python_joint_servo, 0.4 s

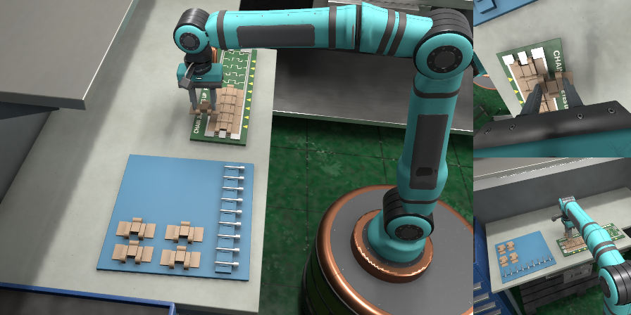R joints 14 6 95 0 85 85, 676 -148 65, -11 3 -99, 98 -14 -11, 40. Camera 684 813 896, -7 -68 -73, -100 6 5
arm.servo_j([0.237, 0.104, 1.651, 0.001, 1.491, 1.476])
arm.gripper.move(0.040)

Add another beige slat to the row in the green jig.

arm.servo_j([0.417, 0.096, 1.666, -0.039, 1.530, 1.306])
arm.gripper.move(0.030)
